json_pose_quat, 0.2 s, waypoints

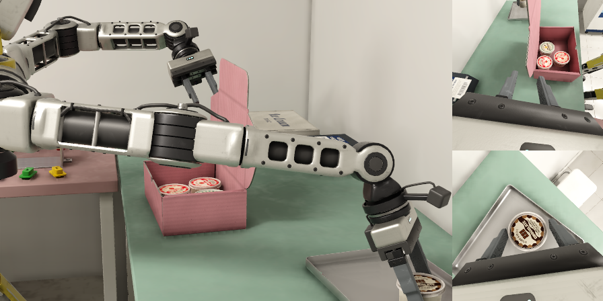R 635 -542 35, 31 -29 -91, -66 -75 1, 84. L 526 197 203, 12 -78 -62, -96 7 -27, 41. Base. Camera 31 -1383 519, 31 91 -26, 95 -33 0
{"right": {"position": [0.635, -0.542, 0.035], "rotation": [0.080, 0.913, -0.346, 0.202], "gripper": 0.084}, "left": {"position": [0.526, 0.197, 0.203], "rotation": [0.223, 0.566, -0.698, 0.377], "gripper": 0.041}, "base": [0.000, 0.000, 0.000]}

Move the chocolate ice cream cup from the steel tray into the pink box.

{"right": {"gripper": 0.082}, "left": {"rotation": [0.223, 0.567, -0.697, 0.378]}}
